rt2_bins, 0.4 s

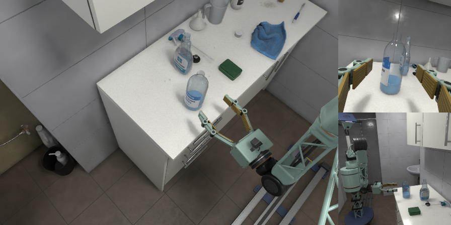R 579 -576 127, 99 -17 -1, -17 -99 0, 117. Camera 399 -82 1001, 30 -35 -89, -71 -71 5

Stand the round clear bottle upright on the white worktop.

0 108 132 128 128 128 128 85
